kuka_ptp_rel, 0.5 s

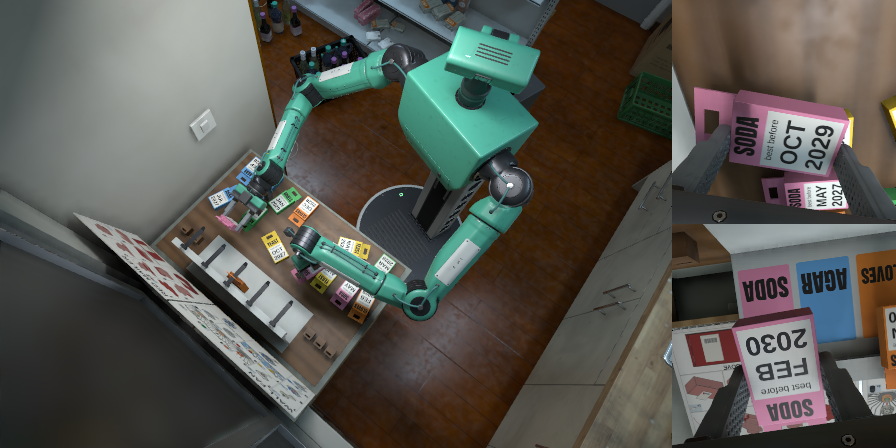R joints 39 39 -51 95 5 -29 48, 763 -197 168, 91 31 -27, -34 94 -5, 55. L joints 59 17 -67 87 56 -106 153, 601 62 102, -2 12 -99, -100 -5 1, 84. Torso joints 742. Base. Camera 745 407 1441, -20 -30 -93, -85 53 1

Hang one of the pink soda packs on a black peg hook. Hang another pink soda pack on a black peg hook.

R: PTP_REL {A1 -4.66, A2 -11.23, A3 13.71, A4 -13.26, A5 -13.70, A6 17.94, A7 1.11}
R: GRIP(52.1)
L: PTP_REL {A1 -2.32, A2 -6.48, A3 0.33, A4 -7.74, A5 -4.21, A6 0.78, A7 12.42}
L: GRIP(81.2)
